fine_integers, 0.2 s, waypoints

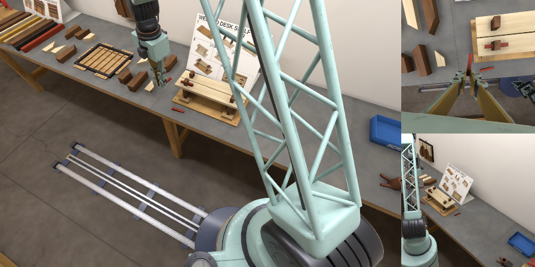R 721 350 149, 1 1 -100, -70 -72 -2, 10. Base. Camera 47 205 780, 51 -4 -86, -7 -100 0
72138,35047,14866,-28986,11750,-103,1046,0,0,0

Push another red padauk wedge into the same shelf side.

72752,31060,16405,-30616,7068,2,0,4,9,5
